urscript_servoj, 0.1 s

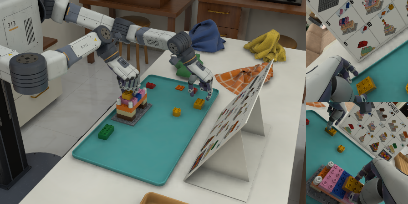R joints 89 15 -91 101 51 -88 89, 548 39 111, 0 0 -100, 100 -3 0, 15, tips 16 26 124, 15 66 126, 6 45 62, -10 43 56, -22 42 50. L joints 67 23 -54 56 43 -65 24, 770 216 53, 0 0 -100, -100 3 0, 30, tips 15 -16 124, 15 -78 125, 6 -44 74, -10 -40 66, -22 -39 60. Torso joints 599. Camera 1073 -1005 800, -32 78 -53, 92 39 2
servoj([1.5488, 0.2549, -1.5871, 1.7659, 0.8983, -1.5380, 1.5542]) # right
rq_move(215) # right
set_thumb([0.016, 0.026, 0.124]) # right
set_index([0.015, 0.066, 0.126]) # right
set_middle([0.006, 0.045, 0.062]) # right
set_ring([-0.010, 0.043, 0.056]) # right
set_little([-0.022, 0.042, 0.050]) # right
servoj([1.1753, 0.4088, -0.9343, 0.9846, 0.7546, -1.1340, 0.4196]) # left
rq_move(176) # left
set_thumb([0.015, -0.016, 0.124]) # left
set_index([0.015, -0.078, 0.125]) # left
set_middle([0.006, -0.044, 0.074]) # left
set_ring([-0.010, -0.040, 0.066]) # left
set_little([-0.022, -0.039, 0.060]) # left
set_torso([0.599])

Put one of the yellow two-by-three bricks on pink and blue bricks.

servoj([1.5456, 0.2508, -1.5887, 1.7526, 0.8960, -1.5323, 1.5488]) # right
rq_move(254) # right
set_thumb([0.019, 0.049, 0.117]) # right
set_index([0.019, 0.044, 0.118]) # right
set_middle([0.006, 0.044, 0.063]) # right
servoj([1.1759, 0.4076, -0.9343, 0.9813, 0.7551, -1.1329, 0.4180]) # left
rq_move(175) # left
set_ring([-0.010, -0.040, 0.065]) # left
set_little([-0.021, -0.039, 0.060]) # left
